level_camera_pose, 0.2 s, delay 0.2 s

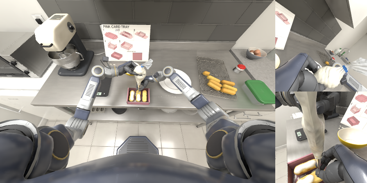R 12 574 378, -46 76 -45, -71 0 71, 2, tips 15 38 125, 24 55 125, 6 55 125, -10 40 65, -21 39 59. L 21 405 388, 91 19 -36, -37 4 -93, 0, tips 14 -30 124, 23 -44 124, 6 -45 125, -10 -42 59, -21 -41 53. Base. Head 0 58. Camera 639, 0 85 53, 100 0 0
R503643345454576455429500571002t500500500i500500500m500500500r500500500l500500500 L505601347591519464463504407000t500500500i500500500m500500500r500500500l500500500 B500500500 E500500

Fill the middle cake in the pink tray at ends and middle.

R503643345454576455429500571001i500500499 Lt504470489i495511495m498512492r500499498l500499498
